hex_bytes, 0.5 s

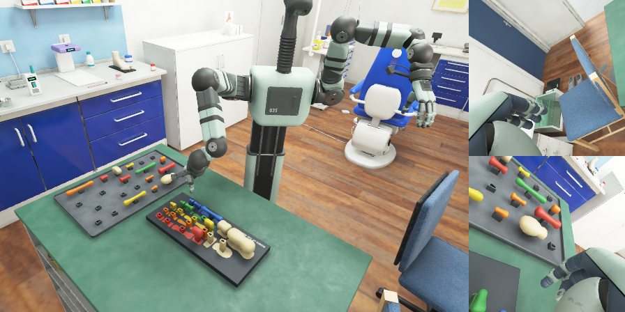R -134 689 854, -1 100 -1, -35 1 93, 24, tips 13 14 105, 13 65 105, 5 36 62, -8 34 56. L 596 368 852, 0 100 0, -5 0 100, 81, tips 13 10 103, 18 -89 104, 3 -89 105, -11 -90 102. Base. Camera 796, 3 54 84, 100 -5 0

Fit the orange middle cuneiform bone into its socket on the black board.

910D857FB7F67FAC70B3A8008008008008008008008008008008008008087FF7FE800800800000800800800800800800800800800800800800800800800
